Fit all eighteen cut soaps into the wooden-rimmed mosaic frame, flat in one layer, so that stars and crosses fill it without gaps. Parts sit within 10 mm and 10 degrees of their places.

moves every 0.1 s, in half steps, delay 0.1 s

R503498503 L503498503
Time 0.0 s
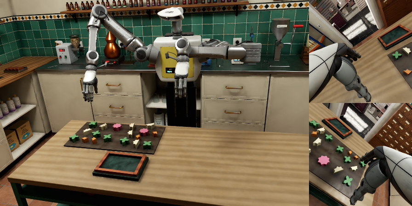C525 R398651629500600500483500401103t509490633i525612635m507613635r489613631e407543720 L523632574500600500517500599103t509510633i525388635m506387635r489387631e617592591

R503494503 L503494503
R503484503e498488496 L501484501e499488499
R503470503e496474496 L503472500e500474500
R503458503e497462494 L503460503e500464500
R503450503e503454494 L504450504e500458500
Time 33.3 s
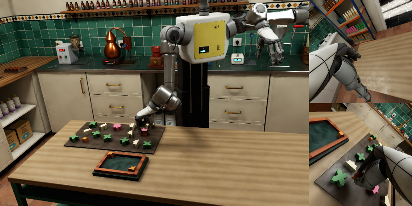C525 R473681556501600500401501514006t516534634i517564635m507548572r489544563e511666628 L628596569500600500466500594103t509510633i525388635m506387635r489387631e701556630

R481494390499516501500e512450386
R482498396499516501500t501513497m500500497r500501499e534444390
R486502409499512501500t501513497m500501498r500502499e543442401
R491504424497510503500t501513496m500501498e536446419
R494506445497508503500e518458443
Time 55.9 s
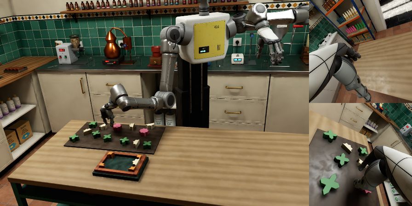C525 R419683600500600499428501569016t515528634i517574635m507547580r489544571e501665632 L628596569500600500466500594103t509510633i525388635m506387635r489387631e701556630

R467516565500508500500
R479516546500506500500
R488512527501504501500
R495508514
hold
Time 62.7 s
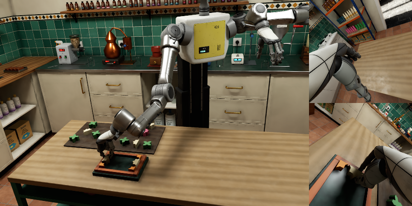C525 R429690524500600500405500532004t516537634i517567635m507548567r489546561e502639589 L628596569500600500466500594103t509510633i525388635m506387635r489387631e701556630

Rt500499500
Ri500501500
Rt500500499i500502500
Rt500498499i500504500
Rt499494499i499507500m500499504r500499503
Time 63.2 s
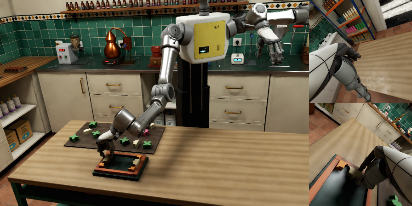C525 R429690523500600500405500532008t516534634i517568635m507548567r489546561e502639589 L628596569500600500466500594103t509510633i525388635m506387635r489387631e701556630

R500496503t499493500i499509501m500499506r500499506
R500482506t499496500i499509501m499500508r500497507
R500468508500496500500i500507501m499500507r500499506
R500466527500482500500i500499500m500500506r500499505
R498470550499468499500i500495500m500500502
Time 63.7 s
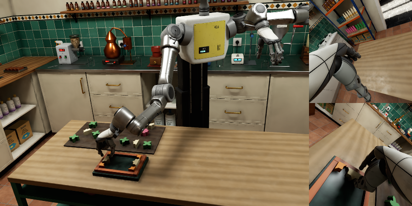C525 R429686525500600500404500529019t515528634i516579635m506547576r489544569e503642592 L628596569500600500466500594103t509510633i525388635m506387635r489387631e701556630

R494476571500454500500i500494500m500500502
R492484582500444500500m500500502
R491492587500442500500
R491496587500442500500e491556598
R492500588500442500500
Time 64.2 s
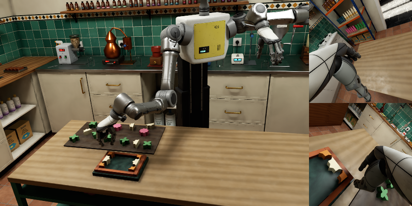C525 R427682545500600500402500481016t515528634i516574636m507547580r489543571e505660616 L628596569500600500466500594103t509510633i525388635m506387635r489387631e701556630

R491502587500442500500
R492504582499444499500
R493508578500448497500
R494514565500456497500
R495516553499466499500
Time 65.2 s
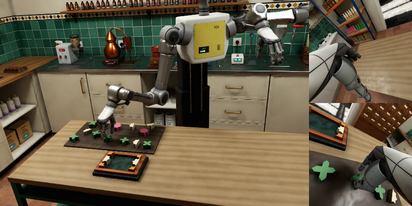C525 R424687574500600500437500423015t515528634i516573636m507547580r489543571e496668651 L628596569500600500466500594103t509510633i525388635m506387635r489387631e701556630

R501498501
Ri500498500
R500506503t500499501
R500516503t500504500i500494499m500500499r500500499
R503526503t500500501i500499500m499500500r500500501
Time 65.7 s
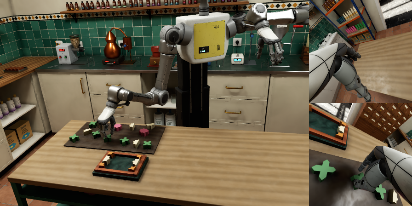C525 R424689574500600500437500422014t515528634i517571635m507547580r489543571e496668651 L628596569500600500466500594103t509510633i525388635m506387635r489387631e701556630

R503528503t500502500i500498500
R502518504i500502500m500500501r500500501
R500504503
hold
hold
Rt500502500i499500500
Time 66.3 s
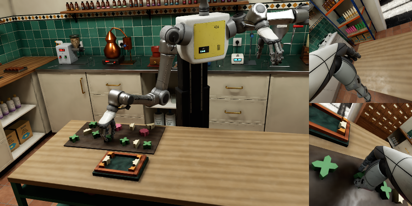C525 R424694574500600500437500422013t515530634i517571635m507547580r489543572e497669652 L628596569500600500466500594103t509510633i525388635m506387635r489387631e701556630

Rt501505500i500497500
hold
Rt501505500i500496500
Rt501504500i500496500
Rt501504500i500496500
Rt500504500i500496500
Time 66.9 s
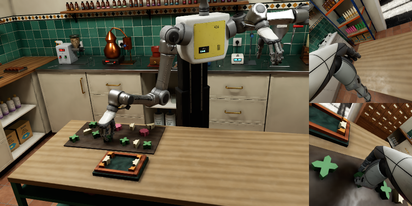C525 R424694574500600500437500422004t516537634i517567635m507547580r489543572e497669652 L628596569500600500466500594103t509510633i525388635m506387635r489387631e701556630

Rt500503499i500497499
Rt501509497i502491497m500500497r500500497
Rt502516494i503485494
R501496501t502517494i503484494m500500496r500500497
R501480501t501517494i502484494m500500497r500500497
R501464499t501516494m500500497r500500497
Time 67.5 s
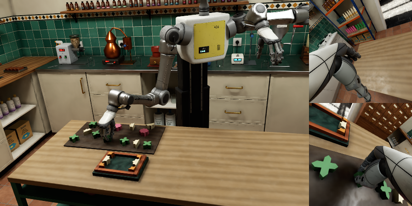C525 R424693574500600500437500422001t517538634i518565635m507547577r489543569e497669652 L628596569500600500466500594103t509510633i525388635m506387635r489387631e701556630

R505454483500496500500t501516494m500500497r500500497
R513452460500492500500t502516494m500500497r500500497
R518460427500488500500t502516494m500500497r500501497
R523472401500484500500t502516495m500500497r500501497
R525482390500482500500t502516495m500500497r500501497
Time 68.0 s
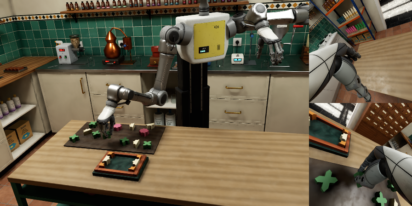C525 R427683561500600500443500418001t517538634i517565635m507547572r489544564e492665640 L628596569500600500466500594103t509510633i525388635m506387635r489387631e701556630

R525490390499482499500t502516495m500500497r500501498
R527494391497480500500t502517494m500501497r500501498
R527494391499480501500t502517494r500501499
R526498396499482501500t502517494r500502499
R523500401497484500500t501516494
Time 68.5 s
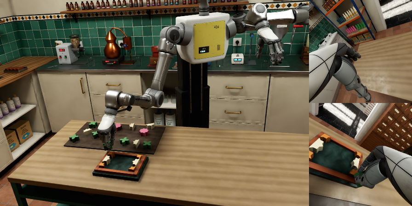C525 R434681530500600501458501409002t517538634i517565635m507548568r489546561e488656620 L628596569500600500466500594103t509510633i525388635m506387635r489387631e701556630

R519502417497486500500t501516494
R517504437497490500500t501516494
R514506456497492500500t501516494
R509504473t501516494
R505500488496498502500t501516495
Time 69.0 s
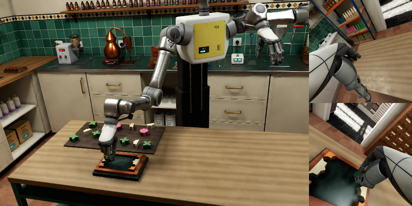C525 R438683511501600501468501405002t517538634i517565635m507548568r489547560e487649608 L628596569500600500466500594103t509510633i525388635m506387635r489387631e701556630

Rt501516495
Rt501516495
R502498504500500500500t501517494
Rt501517494
Rt501517494
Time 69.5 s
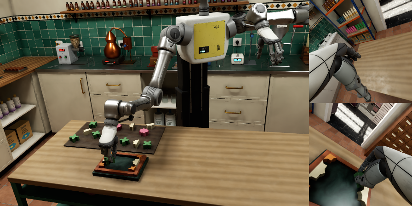C525 R438684510500600500469500405002t517538634i517565635m507548568r489547560e487650608 L628596569500600500466500594103t509510633i525388635m506387635r489387631e701556630

R502500504t501516494
R500504506500502500500t501516494
R500510506t501516494
R502514504t501516494
R503516503t501516494
R501516501t501516494
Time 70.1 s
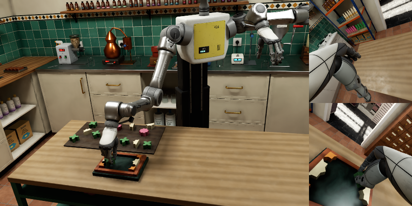C525 R438687510501600500468500405002t517538634i517565635m507548568r489547560e487650609 L628596569500600500466500594103t509510633i525388635m506387635r489387631e701556630

R500516503t501516495
R500514503t501516495
R497510503t501516495
R494504503t501517494
R492498503t501517494
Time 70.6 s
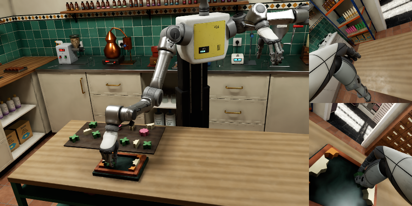C525 R438691510501600500468500405002t517538634i517565635m507548568r489547560e487650609 L628596569500600500466500594103t509510633i525388635m506387635r489387631e701556630

R490498505t501517494
R492498506t501517494
R493498505t501517494
R493500505t501516494
R493500505t501517494
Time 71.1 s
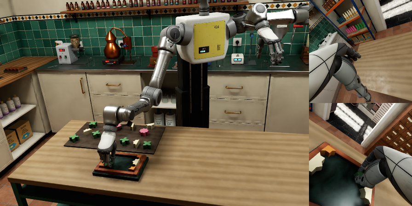C525 R435691511500600500468500405002t517538634i517565635m507548568r489547560e485650609 L628596569500600500466500594103t509510633i525388635m506387635r489387631e701556630

R495500506t501516494
Rt501516494
Rt501516494
Rt501516495
R500496503t501516495
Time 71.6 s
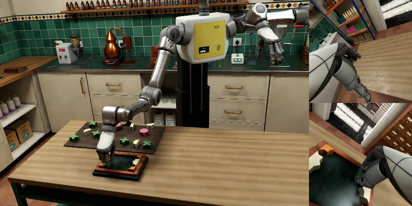C525 R434692511501600500468500405002t517538634i517565635m507548568r489547560e485650610 L628596569500600500466500594103t509510633i525388635m506387635r489387631e701556630

Rt501516495
Rt501517494
Rt501517494
R503498503t501514495i502486495
Rt500506498i501494498
R500500503t500499500i500501500
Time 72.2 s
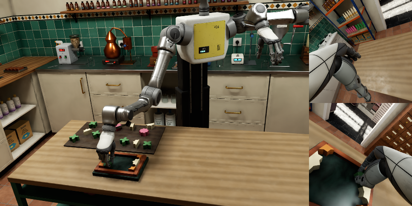C525 R434692511500600500468500405003t516537634i517565635m507548568r489547560e485650610 L628596569500600500466500594103t509510633i525388635m506387635r489387631e701556630

hold
Rt500499500i500501500
Rt500499500
Rt500498500i500502500
Rt500496500i500504500
hold
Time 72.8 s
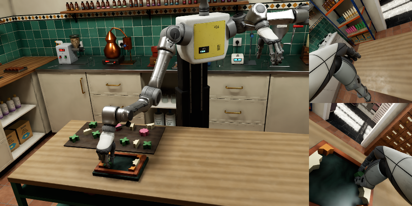C525 R434692511501600500468500405007t516535634i517568635m507548568r489547560e485650610 L628596569500600500466500594103t509510633i525388635m506387635r489387631e701556630

R503482503t499496500m500498503r500498504
R503466506m500498507r500497507
R502460527m500499509r500497507
R506460555500498500500t500499500m499500508r500499506
R512468584i499500500r500499504
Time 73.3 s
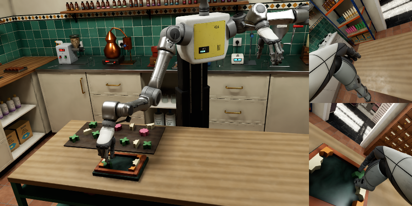C525 R435684517500600500469500405011t515531634i517571635m507546577r489544568e485652614 L628596569500600500466500594103t509510633i525388635m506387635r489387631e701556630

R516480607500498500500r500500503
R516490618501496499500m500501502r500500502
R516498621501496499500
R516504615501496499500
R516508610503496497500e520526581
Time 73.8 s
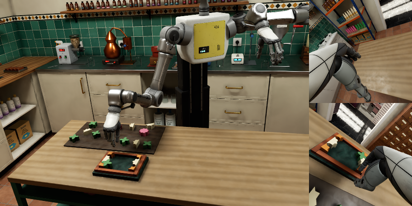C525 R439682547499600499471498404012t515531634i516571635m507547580r489544571e488664640 L628596569500600500466500594103t509510633i525388635m506387635r489387631e701556630

R514514594
R512518576501498499500
R508518553501498499500
R504518534
R502512518
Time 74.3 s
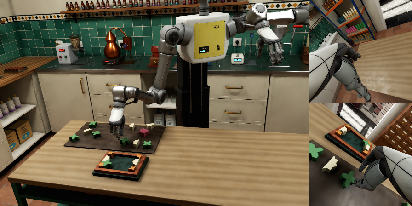C525 R441687565500600499473499404012t515530634i516571635m507547580r489544571e493668655 L628596569500600500466500594103t509510633i525388635m506387635r489387631e701556630

hold
hold
hold
R500506503
R500516503
R502526504
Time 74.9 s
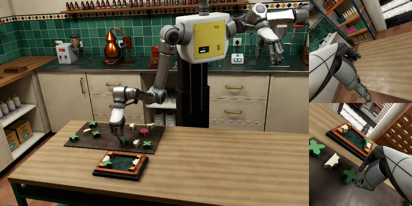C525 R441689566501600500473500404012t515530634i516571635m507547580r489544571e494668656 L628596569500600500466500594103t509510633i525388635m506387635r489387631e701556630

R502528504
R500518503
hold
hold
hold
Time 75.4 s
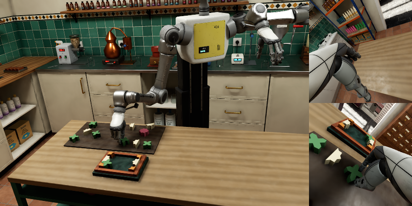C525 R441694566500600500473500404012t515531634i516571635m507547580r489544571e495668657 L628596569500600500466500594103t509510633i525388635m506387635r489387631e701556630

Rt500503500i500498500
Rt500504500i500496500
hold
Rt500503500i500496500
Rt500503500i500496500
Rt500503500i500496500
Rt501503500i501496500
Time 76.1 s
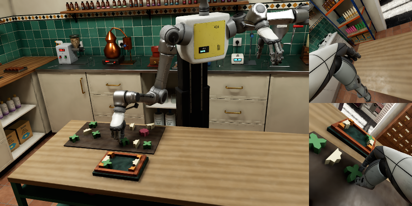C525 R441694566500600500473500404005t516535634i517566635m507547580r489544571e495668657 L628596569500600500466500594103t509510633i525388635m506387635r489387631e701556630

Rt500502499i500498499
Rt500508497i501492497m500500498r500500498
Rt501515495i502486495m500500496r500500497
R501488501t502517494i503484494r500500497
R501470501t501516495m500500497r500500497
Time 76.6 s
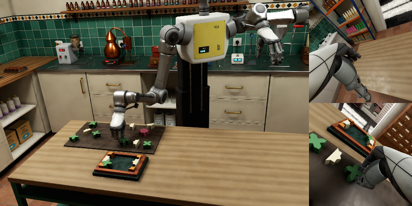C525 R441693566500600500473500404002t516537634i517564635m507548577r489544568e495668657 L628596569500600500466500594103t509510633i525388635m506387635r489387631e701556630

R502454489t501516495m500500497r500500497
R507446463t501515495m500500497r500500497
R513454430t501516495m500500497r500500497e490488423
R519470397500502500500t501515495m500500497r500501497
R521482377500504500500t501515495m500500497r500501497
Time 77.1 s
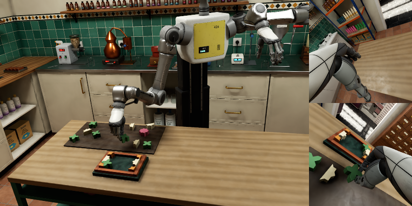C525 R444682551501600500472500404002t516537634i518564635m507548573r489544564e492666642 L628596569500600500466500594103t509510633i525388635m506387635r489387631e701556630

R521488375t501515495m500500497r500501497
R521494377499502501500t501515495m500500497r500501498
R521498383499504501500t501515495m500500497
R518500395t501515495m500501498r499502499
R515502413t501515495
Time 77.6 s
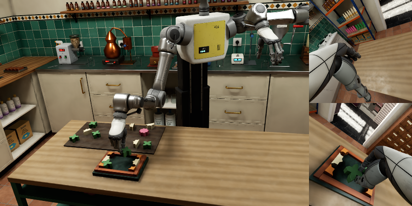C525 R449682517501600501470502405002t516537634i518564635m507548568r489546561e492656615 L628596569500600500466500594103t509510633i525388635m506387635r489387631e701556630

R512504437497502503500t502516495
R510506460t502516495
R506504479t502515495
Rt502515495
R501498501t502515495
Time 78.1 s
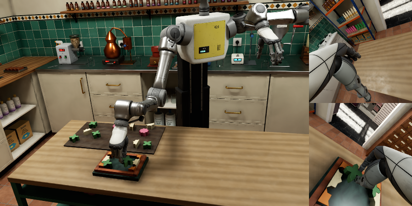C525 R450683506500600501469501405002t516538634i518564635m507549568r488547560e493651607 L628596569500600500466500594103t509510633i525388635m506387635r489387631e701556630

Rt502515495
Rt502515495
R502500504499502499500
R500502506499504499500
R500506506500504500500
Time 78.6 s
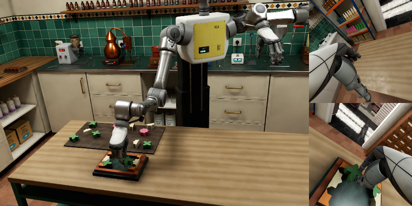C525 R450684507501600500467500405002t516538634i518564635m507549568r488547560e493652608 L628596569500600500466500594103t509510633i525388635m506387635r489387631e701556630

R500510506
R502514504
R501516501
R501516501
R502516504
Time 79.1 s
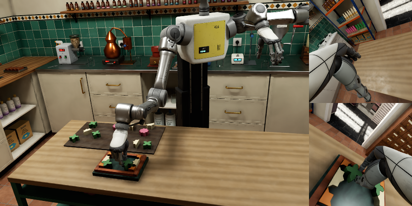C525 R450689507501600500467500406002t516538634i518564635m507549568r488547560e494652608 L628596569500600500466500594103t509510633i525388635m506387635r489387631e701556630

R503512503
R506506500
R510502498
R510500498
R510498498
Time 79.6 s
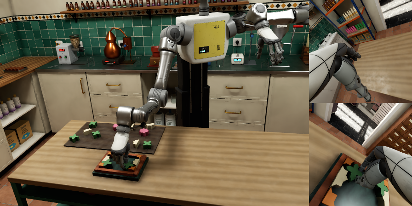C525 R452691506500600500467500406002t516537634i518564635m507549568r488547560e495653609 L628596569500600500466500594103t509510633i525388635m506387635r489387631e701556630

R511498500
R511498500
R511498500
R508498500
hold
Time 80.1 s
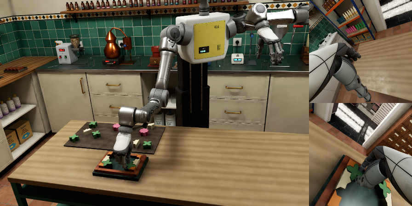C525 R454691505500600500467500406002t516537634i518564635m507549568r488547560e496653608 L628596569500600500466500594103t509510633i525388635m506387635r489387631e701556630

hold
R503498503500502500500t501508498i501492498
Rt500499500i500499500
Ri500501500
hold
Rt500500499i500501500
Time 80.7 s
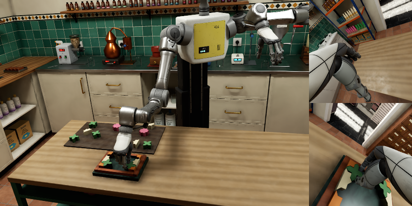C525 R454691505501600500466500406005t516536634i517566635m507549568r488547560e497653608 L628596569500600500466500594103t509510633i525388635m506387635r489387631e701556630

R500498503500498500500t500499500i500501500
Rt500496500i500504500
R501494501
R503482503i500502500
R503466508499502501500
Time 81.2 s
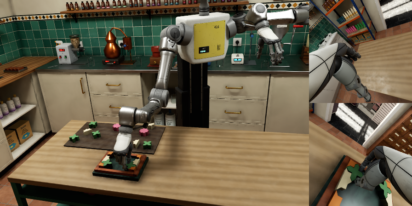C525 R454690505501600500467500406011t516532634i517569635m507549568r488547560e496653608 L628596569500600500466500594103t509510633i525388635m506387635r489387631e701556630

R514460526500510500500
R527460547500518500500m500499504r500498504
R541468571500526500500t500499500i499501500m500498507r500499505e557534536
R552480589500532500500i499502500m500499504r500499506e568540550
R556492595503534500500m500498505r501499506e547540568
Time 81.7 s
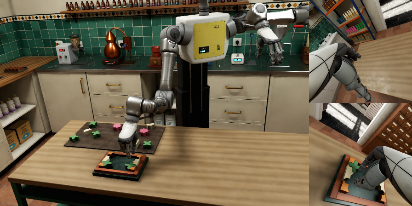C525 R463682520500600499449499414011t515531634i517570635m507547573r488546565e508661617 L628596569500600500466500594103t509510633i525388635m506387635r489387631e701556630

R555498597503534500500t500499500m500498504e515536582
R553504593503534500500r501498504e496530584
R550510587503532500500m500500502e488524578
R542516572501526499500m500501502r500499502e480516566
R535518557503520497500e478508550
